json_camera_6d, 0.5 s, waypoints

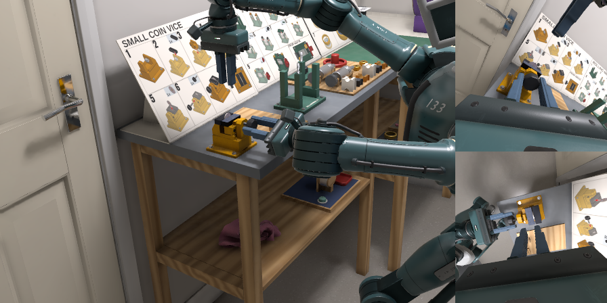R -1 -176 1352, 7 90 43, -80 -21 57, 16. L 60 -63 1363, -80 -21 56, 53 -68 50, 30. Base. Camera 621, -6 -90 -44
{"right": {"position": [-0.001, -0.176, 1.352], "rotation": [-0.603, 0.383, -0.700, -0.795, -0.212, 0.568], "gripper": 0.016}, "left": {"position": [0.060, -0.063, 1.363], "rotation": [-0.280, -0.698, -0.660, 0.534, -0.684, 0.497], "gripper": 0.030}, "base": [0.000, 0.000, 0.000]}

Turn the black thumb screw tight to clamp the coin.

{"right": {"position": [-0.001, -0.177, 1.352], "rotation": [-0.602, 0.383, -0.700, -0.796, -0.212, 0.568], "gripper": 0.016}, "left": {"position": [0.061, -0.065, 1.364], "rotation": [0.361, -0.923, 0.136, 0.495, 0.313, 0.811], "gripper": 0.020}, "base": [0.000, 0.000, 0.000]}
